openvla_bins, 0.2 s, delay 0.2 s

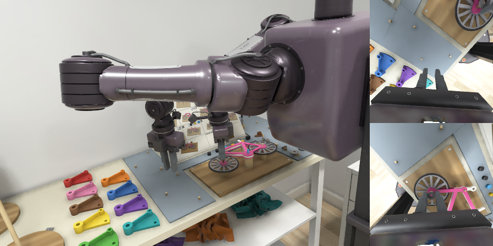R 131 110 953, 14 92 37, 3 -38 93, 20. L -45 141 868, 13 92 37, 85 9 -52, 19. Base. Camera 1376, -13 -92 -37

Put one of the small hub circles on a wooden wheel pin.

128 129 128 128 128 128 0 128 128 128 128 128 128 44 128 128 128
